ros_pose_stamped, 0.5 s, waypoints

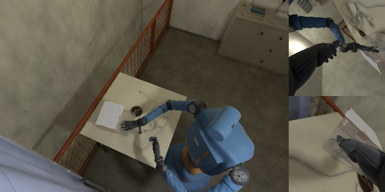R 521 -417 783, -5 4 -100, 80 -60 -6, 27, tips 58 103 74, 33 140 100, 6 153 102, -22 146 95. L 486 -184 1025, 62 -79 0, 79 62 0, 0, tips 67 -95 79, 27 -80 104, 6 -85 111, -16 -79 105. Camera 690 181 2377, -21 -48 -85, -93 37 3
right_pose: {position: {x: 0.5212, y: -0.4167, z: 0.7832}, orientation: {x: -0.894, y: -0.447, z: 0.013, w: 0.028}}
right_gripper: {position: 0.0271}
right_thumb: {thumb_x: 0.0577, thumb_y: 0.1031, thumb_z: 0.0740}
right_index: {index_x: 0.0330, index_y: 0.1404, index_z: 0.0996}
right_middle: {middle_x: 0.0056, middle_y: 0.1528, middle_z: 0.1017}
right_ring: {ring_x: -0.0221, ring_y: 0.1457, ring_z: 0.0951}
left_pose: {position: {x: 0.4861, y: -0.1835, z: 1.0248}, orientation: {x: 0.309, y: 0.636, z: -0.310, w: 0.636}}
left_gripper: {position: 0.0000}
left_thumb: {thumb_x: 0.0667, thumb_y: -0.0952, thumb_z: 0.0792}
left_index: {index_x: 0.0272, index_y: -0.0805, index_z: 0.1042}
left_middle: {middle_x: 0.0056, middle_y: -0.0845, middle_z: 0.1107}
left_ring: {ring_x: -0.0158, ring_y: -0.0790, ring_z: 0.1054}

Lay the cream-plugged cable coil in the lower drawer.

right_pose: {position: {x: 0.5219, y: -0.4131, z: 0.8057}, orientation: {x: -0.886, y: -0.442, z: 0.062, w: 0.126}}
right_gripper: {position: 0.0261}
right_thumb: {thumb_x: 0.0579, thumb_y: 0.1026, thumb_z: 0.0747}
right_index: {index_x: 0.0333, index_y: 0.1434, index_z: 0.0953}
right_middle: {middle_x: 0.0056, middle_y: 0.1506, middle_z: 0.1034}
right_ring: {ring_x: -0.0220, ring_y: 0.1430, ring_z: 0.0985}
left_pose: {position: {x: 0.4861, y: -0.1836, z: 1.0248}, orientation: {x: 0.309, y: 0.636, z: -0.310, w: 0.636}}
left_index: {index_x: 0.0273, index_y: -0.0806, index_z: 0.1042}
left_middle: {middle_x: 0.0056, middle_y: -0.0843, middle_z: 0.1112}
left_ring: {ring_x: -0.0158, ring_y: -0.0792, ring_z: 0.1055}
